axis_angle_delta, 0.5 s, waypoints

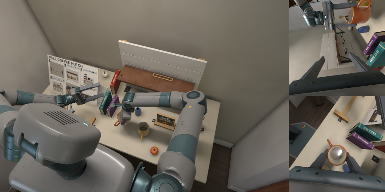R 478 132 129, -1 29 -96, 91 40 11, 70. L 553 308 251, 65 -76 1, 1 0 -100, 104. Base. Camera 13 -217 1200, 52 22 -83, 36 -93 -2

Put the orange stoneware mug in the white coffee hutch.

right position: 3.5 -0.8 7.0; rotation: -0.05 -0.43 0.90 35.8; gripper: 6.0
left position: -1.8 -2.3 -0.5; rotation: -0.09 -0.82 0.57 6.5
base: -0.1 -0.1 0.0
